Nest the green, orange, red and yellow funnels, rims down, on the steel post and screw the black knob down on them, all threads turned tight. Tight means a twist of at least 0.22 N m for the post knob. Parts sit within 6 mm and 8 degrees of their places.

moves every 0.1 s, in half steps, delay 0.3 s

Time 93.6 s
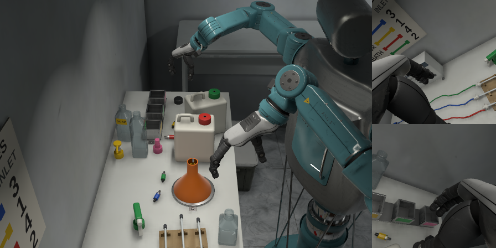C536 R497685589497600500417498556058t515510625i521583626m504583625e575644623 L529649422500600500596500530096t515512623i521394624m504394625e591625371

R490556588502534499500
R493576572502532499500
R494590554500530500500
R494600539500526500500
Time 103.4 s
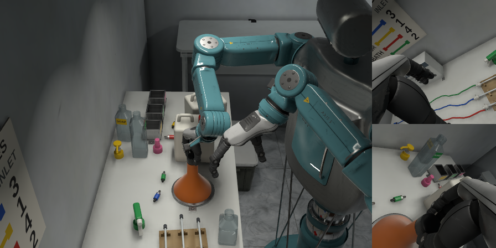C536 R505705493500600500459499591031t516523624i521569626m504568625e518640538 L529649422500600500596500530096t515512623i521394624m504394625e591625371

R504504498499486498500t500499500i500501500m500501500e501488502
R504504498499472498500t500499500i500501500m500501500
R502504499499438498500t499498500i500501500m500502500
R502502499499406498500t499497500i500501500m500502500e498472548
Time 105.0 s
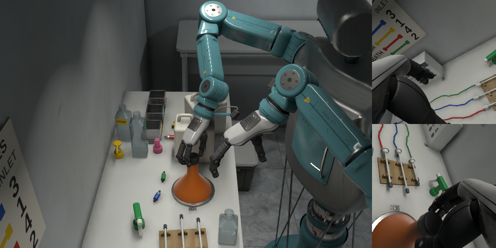C536 R507706493501600502437502423046t515516624i521577625m504577625e524627577 L529649422500600500596500529096t515512623i521394624m504394625e591624371

R496500500500450500500
R498502501500444500500
R500500500500438500500
R502500499500434500500
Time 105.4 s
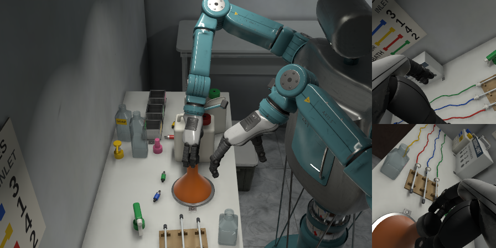C536 R506706492500600500474500403046t515516624i521577625m504577625e526623577 L529649422500600500596500530096t515512623i521394624m504394625e591624371

R502500499499420498500
R500502500499402498500e477542443
R500502500498392501500
R499500498498388501500
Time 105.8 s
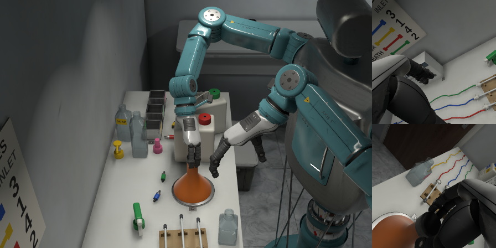C536 R506706493500600501517501402046t515516624i521577625m504577625e523635578 L529649422500600500596500530096t515512623i521394624m504394625e591624371

R499500498500388500500e482514393
R499500498501388502500
R500500500501388502500e498498393
R500502500503386501500
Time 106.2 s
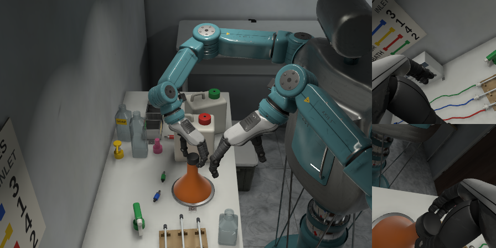C536 R506706493501600500580499440046t515516624i521577625m504577625e518644564 L529649422500600500596500530096t515512623i521394624m504394625e591624371

R498500501502386504500
R498500501502388504500e510486435
R498500501502400504500
R498500501502416504500
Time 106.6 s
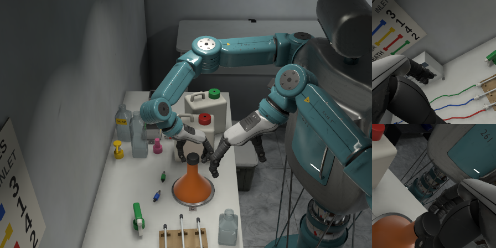C536 R506706492502600499598498518046t515516624i521577625m504577625e517644542 L529649422500600500596500530096t515512623i521394624m504394625e591624371

R498500501501446502500
R498500501501478502500
hold
hold
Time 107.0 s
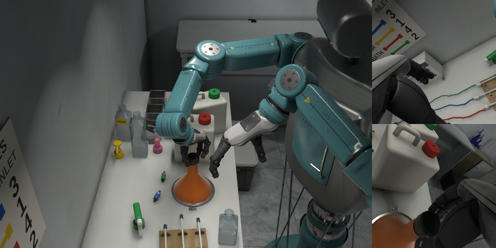C536 R506706492501600500562499579046t515516624i521577625m504577625e519642533 L529649422500600500596500530096t515512623i521394624m504394625e592624371

Rt500501500i500499500m500499500
R500500500500502500500t500505500i500495500m500495500
hold
R500500500500504500500t500505500i500495500m500495500
Rt500504500i500495500m500495500
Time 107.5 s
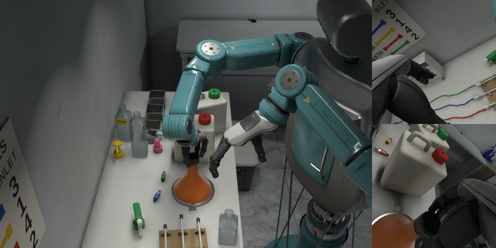C536 R506706493501600500554500584045t515516624i521577625m504577625e519642532 L529649422500600500596500530096t515512623i521394624m504394625e592624371

R500500500500508500500t500504500i500495500m500495500e500492496
R500500500500520500500t500499500i500501500m500495500e500496500
R499500498500536500500m500495500
R500500500500566500500t501506499i499495499m501499499
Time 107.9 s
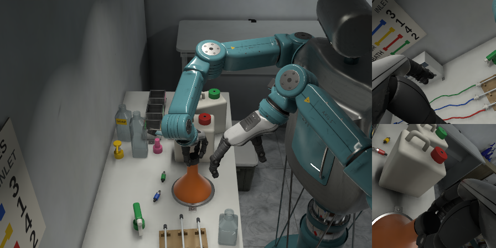C536 R506706492501600500555500583034t515522624i521571625m504570625e519642532 L529649422500600500596500530096t515512623i521394624m504394625e592624371

R498500501501594502500t501512498i499491498m501498498
R498500501500608500500t501511498e490506556
R498500501500610500500t502511498m500496499
R499500503500612500500t503513497i500491498
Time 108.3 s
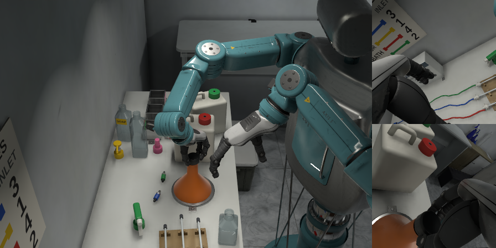C536 R506706492501600500576500564033t515521624i521571625m504567626e519643534 L529649422500600500596500530096t515512623i521394624m504394625e592624371

R499500503500612500500t503514497i500490498m500495499e498498602
R501500502500610500500t503516497i499489498
R501498502500610500500e515486606
R502498504499612498500
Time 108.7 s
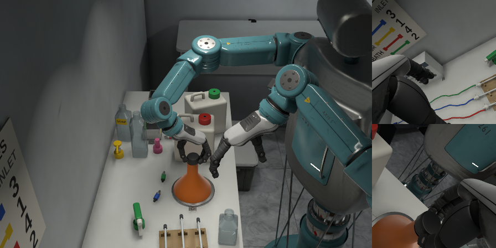C536 R506706492500600500600500490031t514523624i521570625m504567625e517644548 L529649422500600500596500530096t515512623i521394624m504394625e592624371

R502500504497610499500e525470589
R503500501498598501500
R503500501500586500500
R504500500500576500500e516438517
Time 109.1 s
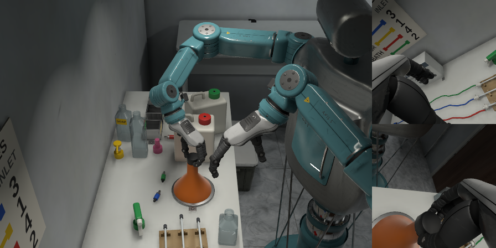C536 R505706492500600501561501421030t514523624i521570626m504567625e520642569 L529649422500600500596500530096t515512623i521394624m504394625e592624371

R504500500498564501500e514420492
R504500500498554501500e510430483
R504500500500548500500e507460491
R506500500502546499500t504516496e501500502
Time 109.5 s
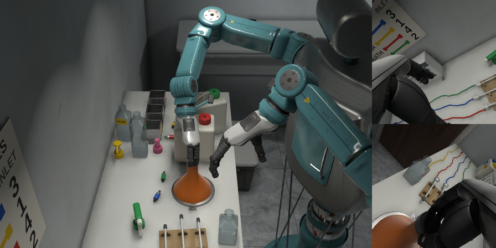C536 R505706493500600501500501400030t514523624i521570626m504567625e524632579 L529649422500600500596500530096t515512623i521394624m504394625e591624371

R506502500502556499500e496540517 Le498502501
R506500498500574500500e491574521
R504500498499588503500
R504500498501598502500
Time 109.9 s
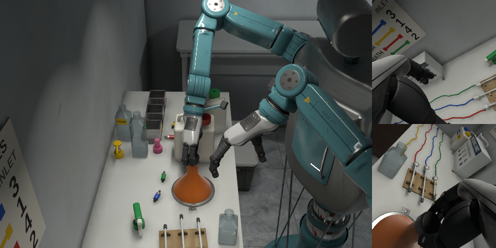C536 R505706493501600501464501407030t513523624i521570626m504567625e526623577 L529649422500600500596500530096t515512623i521394624m504394625e592624371

R503498497501606502500
R503498497501610502500
R503500497501612502500e477508395
R502498495501612502500t505516496i500489497e484504392
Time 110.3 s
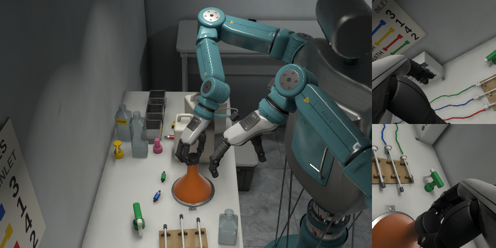C536 R505706493501600501417501444030t514523624i521570626m504567625e523634576 L529649422500600500596500530096t515512623i521394624m504394625e591625371

R502498495503610501500e492510400
R502500495503610501500e500494403
R500498496503606501500e509464406
R500498496501592502500e511470426
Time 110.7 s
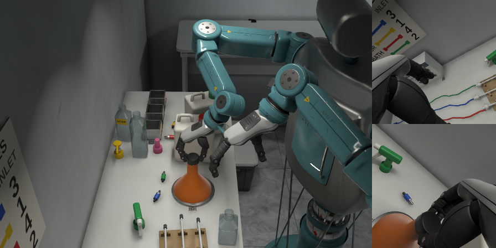C536 R506706493501600500403501522030t514523624i521570626m504567625e518637556 L529649422500600500596500530096t515512623i521394624m504394625e591624371

R498498496501572502500
R498498496500540500500
R498498496500514500500
hold
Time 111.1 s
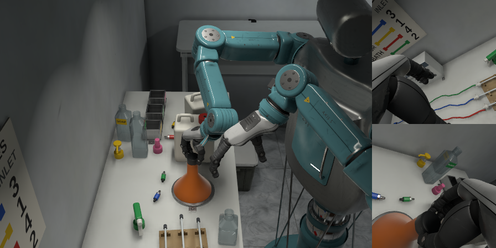C536 R506706493501600500444500583030t515524624i521570625m504567625e519633539 L529649422500600500596500530096t515512623i521394624m504394625e591624371

hold
R497498497500498500500t503511498i500492498m500497499
R497498497500494500500t501503500i500498500m500499500
R497498497500486500500t500499500i500501500m500501500
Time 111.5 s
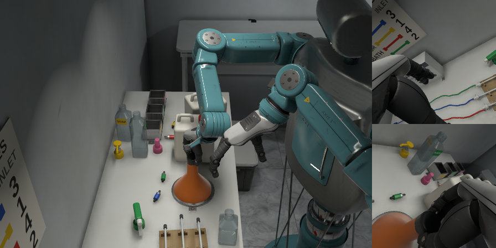C536 R506706493501600500460500592030t515524624i521570625m504567625e519635536 L529649422500600500596500530096t515512623i521394624m504394625e591624371

R497498499500470500500t500499500i500501500m500501500
R497500499498438501500t500498500i500501500m500502500e500476526
R499500498498406501500t500498500i500502500m500502500
R500498500500390500500t500494500i500506500m501508500
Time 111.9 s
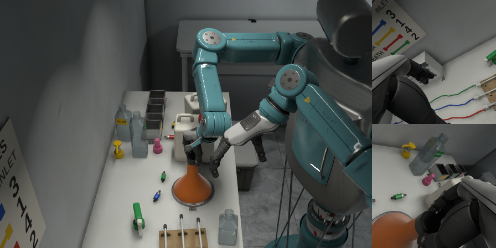C536 R506706493501600500456500590032t515523624i521572626m504568626e519634537 L529649422500600500596500530096t515512623i521394624m504394625e591624371

R500500500500388500500t500496500i500505500m501508499e502472579
R500500500500390500500i500502500
R502500499499390498500m500501500e511484597
R501500502497388499500
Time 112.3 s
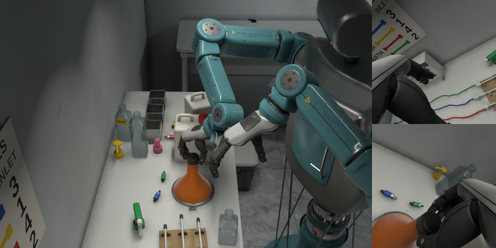C536 R506706492501600500413500549039t515520624i521575626m504573626e519629546 L529649422500600500596500530096t515512623i521394624m504394625e592624371

R499500503497388499500e525490598
R499500503499392498500m500499500
R500500500499398498500
R498500501497420499500e516464513
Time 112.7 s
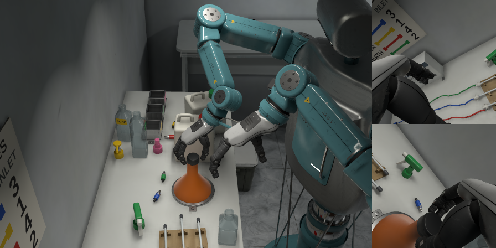C536 R506706492501600501405501470045t515517624i521577626m504578626e521626565 L529649422500600500596500530096t515512623i521394624m504394625e591624371

R496498500497446499500
R497498499499460498500
R498500501500464500500e504472479
R496500500498464501500e497514510
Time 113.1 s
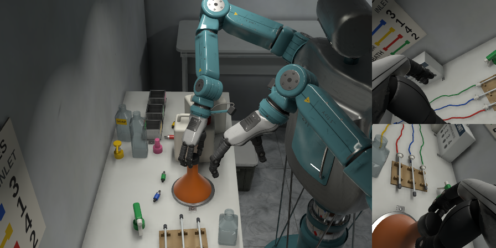C536 R506706493501600501449501414045t515517624i521577626m504577626e525621575 L529649422500600500596500530096t515512623i521394624m504394625e591624371

R497500499500462500500
R500500500500450500500e488594544 Le500500500
R502500499500438500500e486612534
R499502503500430500500
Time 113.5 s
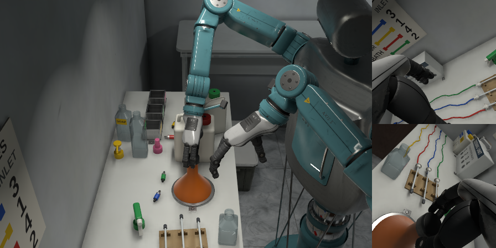C536 R506706492500600500475500403045t515517624i521577626m504577626e526617573 L529649422500600500596500530096t515512623i521394624m504394625e591624371

R499500503500418500500
R500500500499400498500
R499500498497390499500
R501502497498388501500e475524402
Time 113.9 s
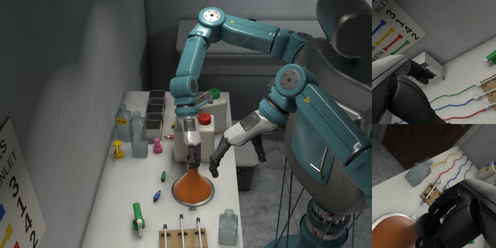C536 R506706493500600501516501401045t515517624i521577626m504577626e523636579 L529649422500600500596500530096t515512623i521394624m504394625e592624371

R502500499501388502500
R500500500501386502500e490502390
R500502500501386502500e497494391
R498500501503388501500
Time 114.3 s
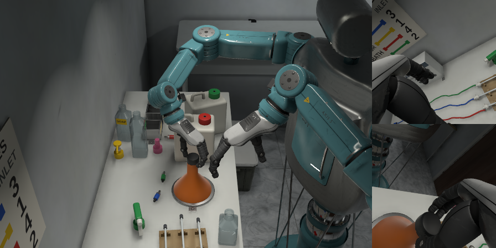C536 R506706492501600499580499440045t515517624i521577626m504577626e518645564 L529649422500600500596500530096t515512623i521394624m504394625e591624371

R498500501503388503500e510484414
R497500499502388504500
R497498499502400504500
R498500501502416504500
